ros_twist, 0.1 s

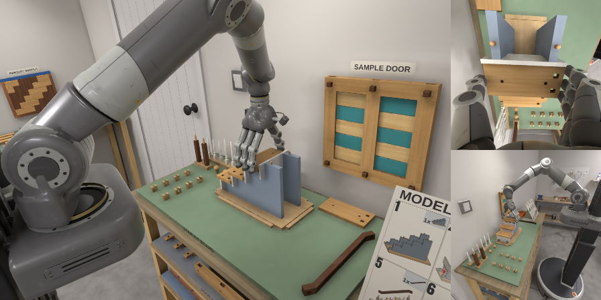R 624 192 208, -1 0 -100, -98 -18 1, 151, tips 0 -92 176, 30 83 179, 0 82 178, -30 82 178. Base. Camera 93 -557 647, 43 81 -41, 86 -50 -11

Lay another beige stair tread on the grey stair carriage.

twist: {linear: {x: 0.003, y: -0.009, z: -0.010}, angular: {x: 0.01, y: -0.10, z: -0.03}}
gripper: {position: 0.136}
thumb: {thumb_x: 0.000, thumb_y: 0.000, thumb_z: 0.000}
index: {index_x: 0.000, index_y: 0.000, index_z: 0.000}
middle: {middle_x: 0.000, middle_y: 0.000, middle_z: 0.000}
ring: {ring_x: 0.000, ring_y: 0.000, ring_z: 0.000}
cmd_vel: {linear: {x: 0.000, y: 0.000}, angular: {z: 0.00}}
